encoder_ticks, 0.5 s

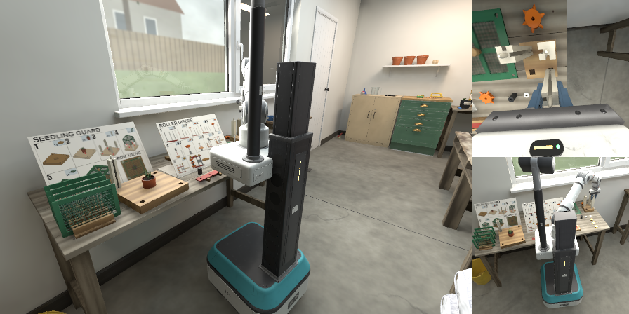R joints 42 53 69 1 58 -50, 566 -452 879, 1 0 -100, 13 -99 0, 26. Torso joints 483. Base. Camera -638 767 1209, 69 -64 -35, -68 -73 0
2525,2650,2828,2055,2710,1482,26,483,0,0,2048

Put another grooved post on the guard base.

2500,2473,2953,2054,2762,1508,18,483,0,0,2048
